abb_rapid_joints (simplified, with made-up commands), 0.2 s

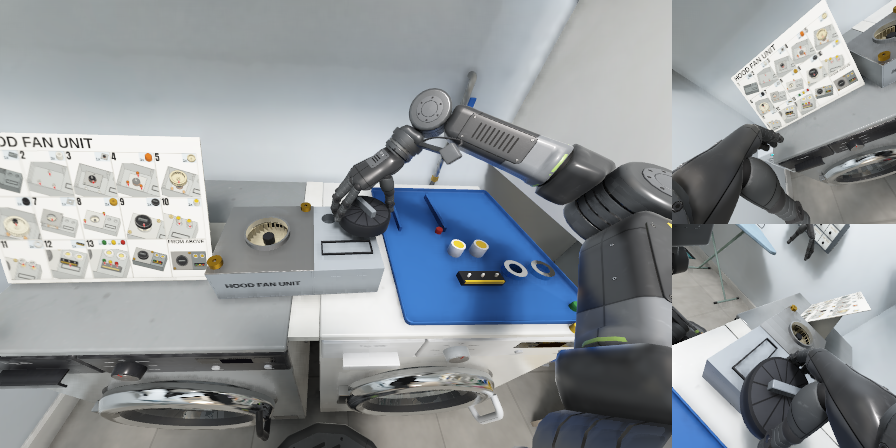R joints 113 59 -93 92 128 -76 -52, 479 -237 133, 0 0 -100, 8 100 0, 96, tips 15 -15 122, 22 112 122, 4 110 124, -12 105 122, -28 102 104. L joints 126 100 -77 124 97 -92 20, 331 421 204, 0 0 -100, -100 9 0, 96, tips 15 12 123, 21 -106 124, 4 -106 125, -13 -107 122, -28 -104 102. Torso joints 204. Base. Head -20 35. Camera 141 -30 446, 69 -28 -67, -34 -94 5
T_ROB_R: MoveAbsJ [112.9,58.9,-93.3,92.5,127.5,-76.2,-52.4], v10, fine, tool0;
T_ROB_R: g_MoveTo 96.0;
T_ROB_R: Set_thumb [14.6,-14.5,121.9];
T_ROB_R: Set_index [21.5,111.6,121.6];
T_ROB_R: Set_middle [4.2,110.2,123.8];
T_ROB_R: Set_ring [-12.1,104.8,121.8];
T_ROB_R: Set_little [-27.9,101.9,103.6];
T_ROB_L: MoveAbsJ [126.4,100.0,-76.9,123.6,96.9,-92.2,19.8], v10, fine, tool0;
T_ROB_L: g_MoveTo 96.0;
T_ROB_L: Set_thumb [15.1,12.0,123.1];
T_ROB_L: Set_index [21.1,-105.7,124.2];
T_ROB_L: Set_middle [4.0,-106.2,125.3];
T_ROB_L: Set_ring [-12.5,-106.9,121.5];
T_ROB_L: Set_little [-28.1,-104.4,102.2];
Set_torso [204.2];
Set_base [0.0,0.0,0.0];
Set_head [-20.1,35.0];

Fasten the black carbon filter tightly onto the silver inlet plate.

T_ROB_R: MoveAbsJ [112.7,51.6,-93.3,87.7,131.3,-79.7,-59.7], v200, fine, tool0;
T_ROB_R: g_MoveTo 95.0;
T_ROB_R: Set_thumb [12.6,4.5,124.9];
T_ROB_R: Set_index [20.3,89.8,127.5];
T_ROB_R: Set_middle [5.2,96.2,125.8];
T_ROB_R: Set_ring [-12.1,97.8,123.8];
T_ROB_R: Set_little [-27.8,102.5,103.7];
T_ROB_L: MoveAbsJ [124.8,100.2,-75.7,123.7,97.0,-91.7,19.8], v40, fine, tool0;
